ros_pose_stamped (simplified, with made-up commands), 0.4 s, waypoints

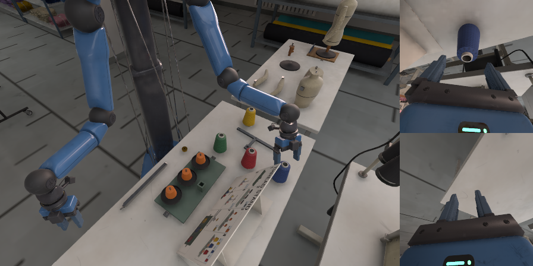R 434 -551 134, 19 -8 -98, 40 92 0, 40. L 672 287 141, 36 -8 -93, 21 98 0, 90. Base. Camera 901 -305 884, -57 36 -74, 55 84 -1
right_pose: {position: {x: 0.4337, y: -0.5513, z: 0.1342}, orientation: {x: 0.201, y: 0.974, z: -0.019, w: 0.103}}
right_gripper: {position: 0.0405}
left_pose: {position: {x: 0.6722, y: 0.2867, z: 0.1410}, orientation: {x: 0.103, y: 0.976, z: -0.020, w: 0.189}}
left_gripper: {position: 0.0904}
base: {forward: 0.0000, left: 0.0000, turn_left: 0.000}

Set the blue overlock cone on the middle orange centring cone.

left_pose: {position: {x: 0.6722, y: 0.2869, z: 0.0939}, orientation: {x: 0.103, y: 0.976, z: -0.020, w: 0.188}}
